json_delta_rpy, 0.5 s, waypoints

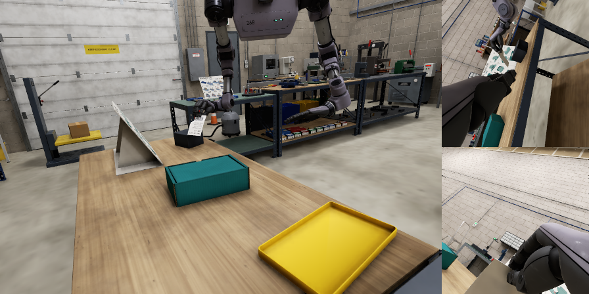R 84 -333 166, 78 -33 -53, 49 -20 85, 0, tips 15 44 123, 21 53 126, 5 54 125, -11 50 120, -28 49 110. L 161 177 79, 48 -35 -81, 19 94 -29, 30, tips 55 -104 74, 30 -143 97, 5 -153 102, -20 -144 98, -44 -122 85. Base. Camera 1299 -88 378, -95 -12 -30, -10 99 -7

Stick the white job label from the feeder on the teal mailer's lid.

{"right": {"position": {"x": 118.3, "y": 21.8, "z": 1.2}, "rotation": {"roll": 0.2, "pitch": -0.2, "yaw": 13.1}, "thumb": {"thumb_x": 6.0, "thumb_y": 28.0, "thumb_z": -15.0}, "index": {"index_x": -2.0, "index_y": -20.0, "index_z": -10.0}, "middle": {"middle_x": 0.0, "middle_y": -9.9, "middle_z": -4.8}, "ring": {"ring_x": -0.1, "ring_y": -0.2, "ring_z": -0.1}, "little": {"little_x": -0.6, "little_y": 0.8, "little_z": 0.0}}, "left": {"position": {"x": 0.1, "y": 0.1, "z": 0.0}, "thumb": {"thumb_x": -0.1, "thumb_y": -0.2, "thumb_z": 0.0}, "index": {"index_x": -0.2, "index_y": 0.8, "index_z": 0.7}, "middle": {"middle_x": 0.0, "middle_y": 0.7, "middle_z": 0.1}, "ring": {"ring_x": -0.1, "ring_y": -0.2, "ring_z": -0.7}, "little": {"little_x": 0.3, "little_y": 0.5, "little_z": 0.5}}, "base": {"forward": 0.0, "left": -0.1, "turn_left": 0.0}}
